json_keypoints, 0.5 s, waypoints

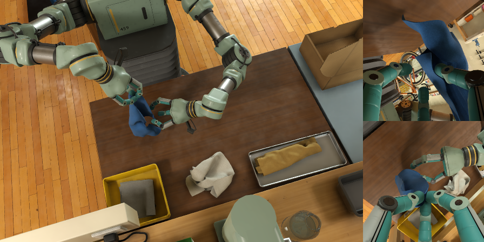R 489 -59 1128, 0 34 -94, 93 34 12, 2, tips 0 -7 145, 7 7 146, -6 7 146. L 480 -12 941, -37 -80 -47, 91 -42 -1, 41, tips 0 28 147, 25 -14 147, -25 -14 147. Base. Camera 1003 17 1953, -42 5 -91, 27 96 -7
{"right": {"points": [489.1, -99.7, 1240.8, 479.0, -63.1, 1126.5, 499.3, -55.7, 1129.1], "thumb": [0.0, -6.7, 145.2], "index": [7.2, 7.0, 145.9], "middle": [-6.4, 7.5, 145.6]}, "left": {"points": [525.3, 83.6, 997.4, 507.9, -25.2, 940.9, 452.9, 0.3, 941.2], "thumb": [0.0, 28.0, 146.7], "index": [24.6, -14.3, 146.9], "middle": [-24.7, -14.2, 146.9]}, "base": [0.0, 0.0, 0.000]}

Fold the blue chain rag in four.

{"right": {"points": [489.1, -99.5, 1240.9, 479.8, -62.6, 1126.6, 498.4, -55.8, 1129.0], "thumb": [0.0, 4.4, 138.7], "index": [2.4, 1.2, 142.6], "middle": [-2.6, 1.6, 142.6]}, "left": {"points": [514.5, 78.4, 997.4, 496.9, -30.3, 941.0, 442.3, -4.9, 941.3], "thumb": [0.0, 28.7, 146.5], "index": [24.8, -14.2, 146.5], "middle": [-24.9, -14.0, 146.7]}, "base": [0.0, -0.1, 0.000]}
